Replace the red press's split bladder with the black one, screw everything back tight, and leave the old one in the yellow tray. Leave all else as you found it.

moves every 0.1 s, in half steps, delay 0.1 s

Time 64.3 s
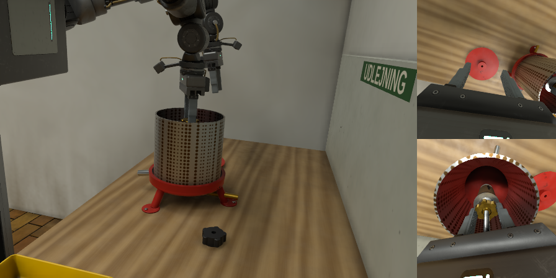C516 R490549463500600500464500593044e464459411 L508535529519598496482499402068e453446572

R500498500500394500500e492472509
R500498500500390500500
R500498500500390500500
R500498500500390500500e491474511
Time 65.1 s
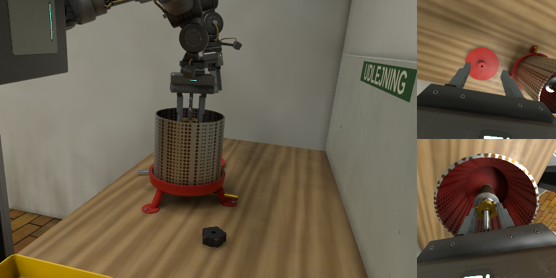C516 R490549463500600500407500462044e460449416 L508535529519598496482499402068e453446572

R498496501500390500500e495488504
R498496501500388500500e499498498
R498496501500388500500e501500496
R498496501502390499500
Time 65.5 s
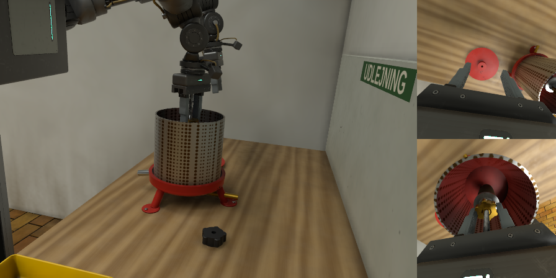C516 R490549463500600500464500407044e459447417 L509535529519598496482499402068e453446572

R498496501502392499500e499496498
R498494501500390500500e502504493
R497494499500390500500
R497494499502390499500e499496498
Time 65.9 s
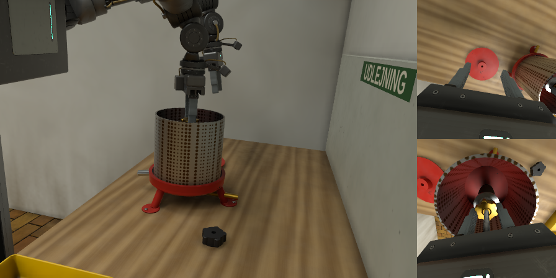C516 R490548463500600500542500409044e459447417 L509535529519598496482499402068e453446572

R497494499500390500500e502502493
R497494499500390500500
R497494499500390500500e499496496
R497494499500392500500
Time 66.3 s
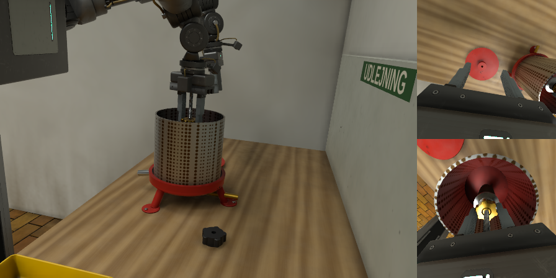C516 R490548463500600499591500458044e459447417 L509535529519598496482499402068e453446572

R499494498500390500500e499496498
R499494498500388500500e503504495
R499492498500392500500
R499492498500398500500e497494499
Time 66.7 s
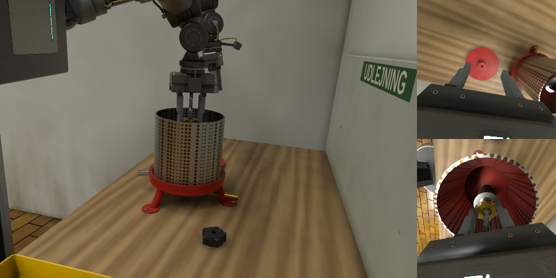C516 R490548463500600500589500545044e459447417 L509535529519598496482499402068e453446572

R499492498500434500500e501498496
hold
hold
hold
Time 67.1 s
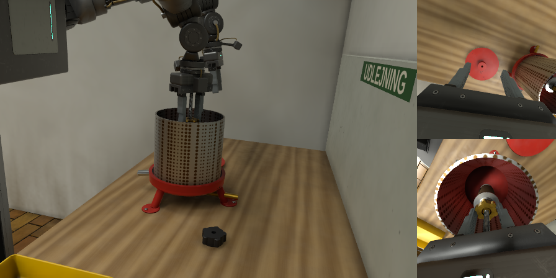C516 R490548463500600500572500569044e459447417 L509535529519598496482499402068e453446572

R499492498500500500517
hold
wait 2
R498500501
hold
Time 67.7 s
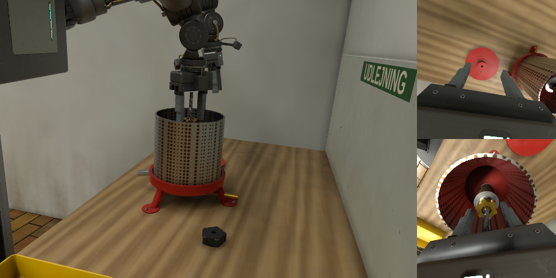C516 R490547463501600500572500569061e459446417 L508535529519598496482500402068e453446572

R500502500501524502500
R498502501500568500500
R497502499500598500500
R499500498500608500500
